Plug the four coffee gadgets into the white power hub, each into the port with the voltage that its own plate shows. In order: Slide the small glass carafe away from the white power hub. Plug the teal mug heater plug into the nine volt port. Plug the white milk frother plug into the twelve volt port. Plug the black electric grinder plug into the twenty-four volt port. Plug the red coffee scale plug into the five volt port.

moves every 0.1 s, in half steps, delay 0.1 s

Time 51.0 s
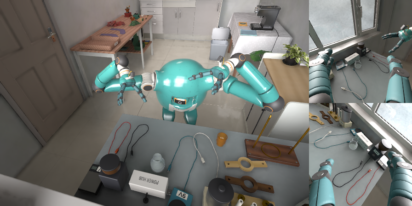C540 R470641422527557423423464447126t500425646i512574647m488574647e403659487 L555615416418521447448512585126t500575645i512426647m488426647e652651421

hold
R500496500 L500496500
R500488500e499490498 L501488502e504486505
R501478502e500480500 L501478502e508474510
R501468502e500472500 L501468502e508466512
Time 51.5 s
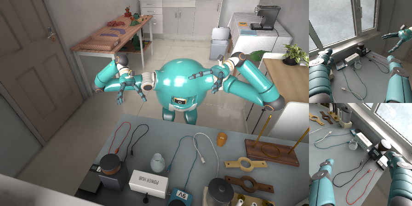C540 R470639422527557423423464447126t500425646i512574647m488574647e403658486 L555613417418521447448512585126t500575645i512426647m488426647e652650421

R501460502e501462502 L501460502e506458513
R500452500498500501500e501454502 L500452500498500501500e507452515
R500444500e500448500 L500446500e506448513
R500448500e501450502 L500448500e502448512
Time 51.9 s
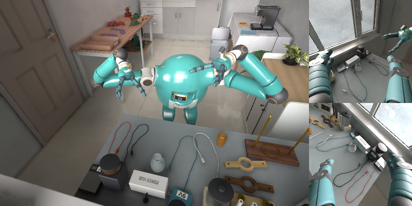C540 R470631423527557422423464447126t500425646i512574647m488574647e404649486 L555604417418521447448512585126t500575645i512426647m488426647e654641424

R500454500e501454504 L499452503e501452510
R500456500e500456506 L499456503e502454512
R501452502e500452506 L500454500e504454511
R501460502e500460506 L502460499e504462511
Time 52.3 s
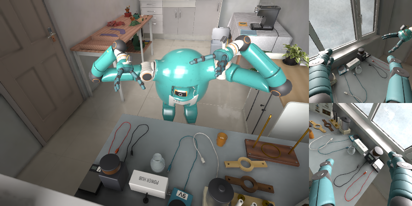C540 R470618423527556422423464447126t500425646i512574647m488574647e404638487 L555592417418520447448512585126t500575645i512426647m488426647e654630426

R499460503e500462506 L501460502e504462511
R498456501e499456511 L499454503497500499500e504456513
R500456500e500454513 L499456503e505454515
R501456502498500501500e500454513 L501456502e506456517
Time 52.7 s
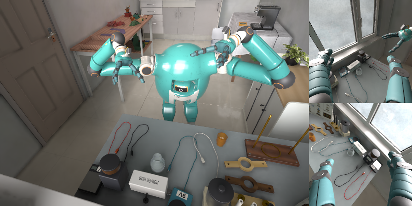C540 R470609423527557422423463447126t500425646i512574647m488574647e404629489 L555582418418520447449513585126t500575645i512426647m488426647e655620429

R501452502e501452515 L501454502e506456519
R501452502e499448517 L501452502e507454521
R501456502e500450519 L500456500498500501500e508458523
R498462501e500456519 L500464500e506464523
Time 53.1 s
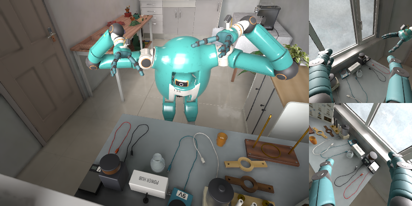C540 R470600424527556421423463447126t500425646i512574647m488574647e404617492 L555573418418520447449513585126t500575645i512426647m488426647e656610433

R498462501e501454521 L500462500e504464524
R500462500e500452525 L500462500e505462528
R502466499e501450527 L499468498e504466530
R499474498e501452529 L501474496502500499500e505472534
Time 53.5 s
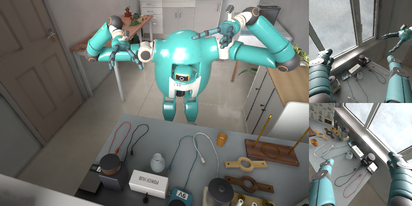C540 R470590424527556422423463447126t500425646i512574647m488574647e404607496 L555564418418520447449514585126t500575645i512426647m488426647e657602438

R499482496502500499500e501454535 L500482494e504478539
R500494494e501468523 L499496492504498499500e503490527
R500504494502502499500e500488506 L501506489504498501500e501500510
Re501498497
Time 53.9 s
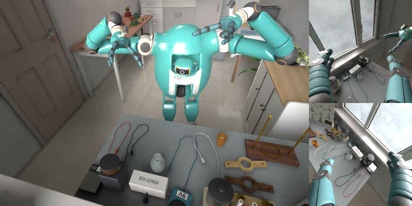C540 R470587423527556422423463447126t500425646i512574647m488574647e404597503 L555560418418520447449513585126t500575645i512426647m488426647e658597445

R499498498500500500500 L500498500
hold
hold
Le506490504
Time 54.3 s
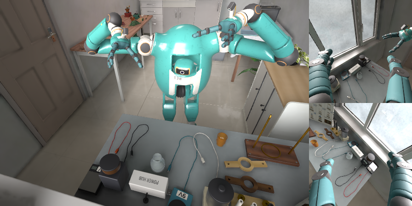C540 R470588422527557423423464447126t500425646i512574647m488574647e404597503 L555561416418521447448511585126t500575645i512426647m488426647e658598445

Le523468524
Le537450540
Le537442547
Le530444547
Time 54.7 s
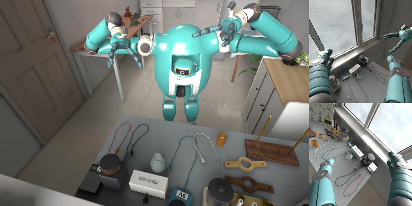C540 R470588422527557423423464447126t500425646i512574647m488574647e404597503 L555561416418521447448511585126t500575645i512426647m488426647e663592450

Le524446547
L501496502497502499500e519448544
Le514450542
L500500500e510456537
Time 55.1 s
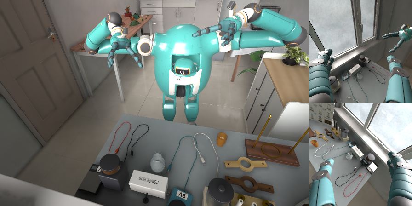C540 R470588422527557423423464447126t500425646i512574647m488574647e404597503 L555561416418521447449512585126t500575645i512426647m488426647e669580460

Le508456537
Le502460531
Le501464529
Le498466526
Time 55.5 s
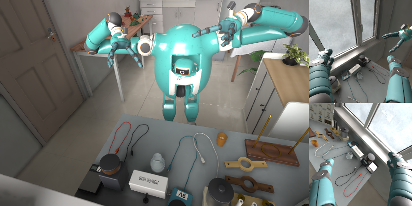C540 R470588422527557422423464447126t500425646i512574647m488574647e404597503 L555561416418521447449512585126t500575645i512426647m488426647e670571468

Le502472525
hold
hold
hold
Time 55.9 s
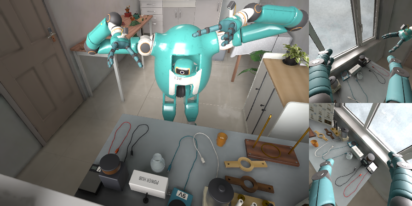C540 R470588422527557422423464447126t500425646i512574647m488574647e404597503 L555561416417521447449511585126t500575645i512426647m488426647e670566472

L500500500
hold
B503499497
B513495489
B527490478
B541486468
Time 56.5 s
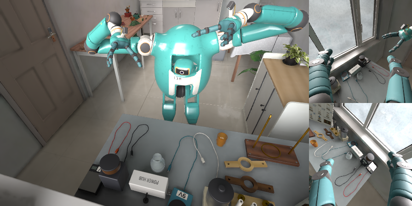C540 R468587423526557422422464448126t500425646i512574647m488574647e403597502 L553561416417520448450512586126t500575645i512426647m488426647e669566468

B550483461
B554480457
B554480457
B549482460
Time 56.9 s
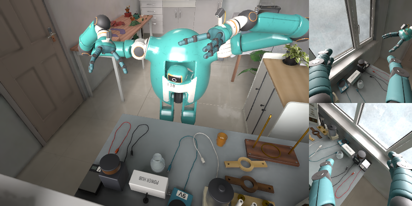C540 R450588410517557420417464457126t500425646i512574647m488574647e395597498 L534561393412521458460511591126t500575645i512426647m488426647e655566434

B541485467
B530489476
B516494487
hold
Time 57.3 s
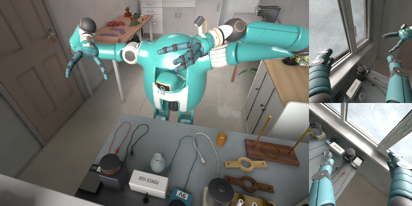C540 R432588401509557419413465466126t500425646i512574647m488574647e387597495 L513561376408521468469511595126t500575645i512426647m488426647e639566405

hold
hold
hold
hold
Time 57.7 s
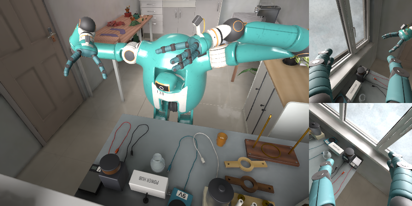C540 R431587403508557418413464467126t500425646i512574647m488574647e386597496 L513561377407521468470512595126t500575645i512426647m488426647e638566404

hold
hold
hold
hold
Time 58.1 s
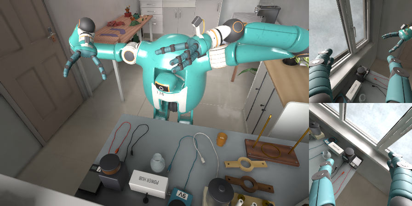C540 R431588402508557418413464467126t500425646i512574647m488574647e386597496 L512561377408521468470511595126t500575645i512426647m488426647e638566404

hold
E507508
E524530
E544557
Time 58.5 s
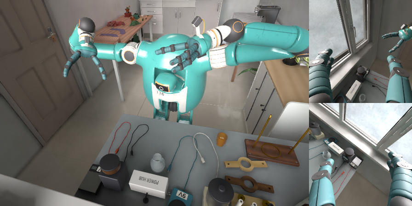C540 R431588402508557418413464467126t500425646i512574647m488574647e386597496 L512561377408521468470511595126t500575645i512426647m488426647e638566404

E557573
E552567
hold
hold
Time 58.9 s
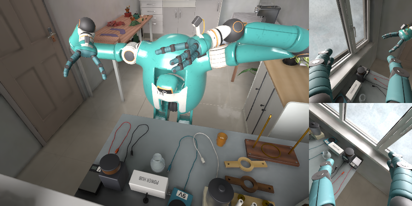C540 R431588402508557418413464467126t500425646i512574647m488574647e386597496 L512561377408521468470511595126t500575645i512426647m488426647e638566404

hold
hold
hold
hold
hold
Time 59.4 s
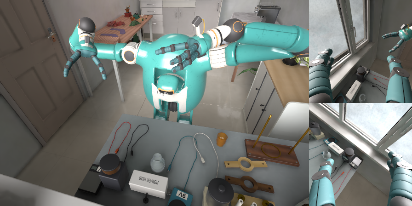C540 R431588402508557418413464467126t500425646i512574647m488574647e386597496 L512561377408521468470511595126t500575645i512426647m488426647e638566404

R503508497501496502500t500506500i500494500m500494500 L501508498503498497500t500494500i500506500m500506500
R506516494499492504500t500512500i500488500m500488500 L502518493508498493500t500488500i500512500m500512500
R510528491501484510500 L505534488514496490500t500488500i500512500m500512500
R513536488500476515500t500510499i500490499m500490499 L507550483521492485500t500490500i500511500m500511500
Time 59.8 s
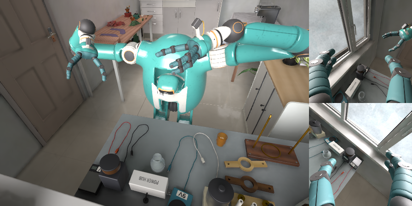C540 R432590401510557419415462463115t500433646i512565647m488565647e386598496 L513564376409525468469508595115t500567646i512434647m488434647e638566403

R517540487499472517500t500507500i500489500m500489500 L509562483526490482500t500493500i500511500m500511500
R521542485499468519500t500506500i500489500m500489500 L509568483527490479500t500495500i500511500m500511500
R524544484498468520500t500505500i500488500m500488500 L512570484525490480500t500495500i500511500m500511500
R524542484498468520500t500506500i500496500m500496500 L514572483525488478500t500494500i500511500m500511500
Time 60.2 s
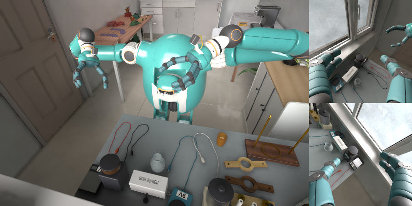C540 R436599398520559422431451446094t500442646i512553647m488553647e386602495 L515578372416543468463495593094t500558646i512447647m488447647e636567401

R526542484498468520500t500507500i500496500m500496500 L516574485527488477500t500493500i500511500m500511500e488498489
R526540484495468518500t500508500i500497500m500497500 L516576485525486478500t500492500i500511500m500511500
R527540486493468519500t500500501i500496500m500496500 L517580487523486478500t500491500i500512500m500512500
R529540485494468521500t500510500i500487499m500487499 L517584487522484477500t500491500i500512500m500512500
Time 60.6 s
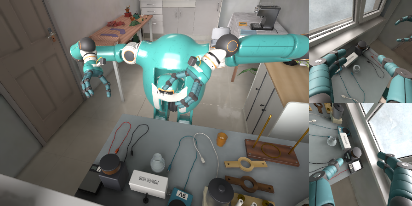C540 R443608395530560426454441434080t500450646i512547647m488547647e386604494 L519595369427562471452485587073t500550646i512460647m488460647e634567398

R531540484494468521500t500503500i500499500m500499500 L521588487522482477500t500491500i500512500m500512500
R531540484494470521500t500508499i500495500m500495500 L523592487520482477500t500491500i500505500m500505500
R529538487492470521500t500499499i500505500m500505500 L522596489516480478500t500489500i500506500m500506500e481510479
R531538486492470521500i500504500m500504500 L522596489513480479500t500488500
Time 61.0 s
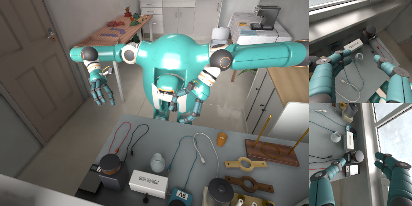C540 R450617392537562431481432429069t500455646i512542647m488542647e385604490 L524615366443578474439481577052t500540646i512471647m488471647e630570394

R531538486492472521500 L522596491511480480500t500495500i500502500m500502500
R533536484491472524500 L524598491509478481500t500492498i500508498m500508498
R535538483491472524500 L525598492506476484500t500496500i500501500m500501500
R533538486492472523500 L523596493502476485500t500492498i500505499m500505499e476528476
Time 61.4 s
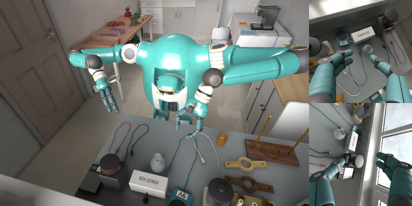C540 R457625389542563435508426433075t500453645i512546647m488546647e385605483 L529637364460587472425486564037t500530645i512476646m488476646e626575388

R534538488492472523500 L523598493500476485500t500498500i500497500m500497500e473532475
R533536486491474526500 L521598494498476488500i500498500m500498500e473542473
R535538485493474525500 L521602494497474489500e472554471
R535536485493474525500 L520596490495474491500e471556473
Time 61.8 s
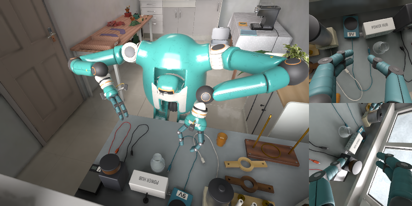C540 R464634386543567439535426443075t500453645i512546647m488546647e386612472 L534659363475591466413494549034t500526645i512475646m488475646e621582383

R535536485492476528500 L517594488496482495500e480556483
R535538485494476527500 L514592492497492497500
R535534485494476527500 L510568491
R535540485496476528500 L506552492
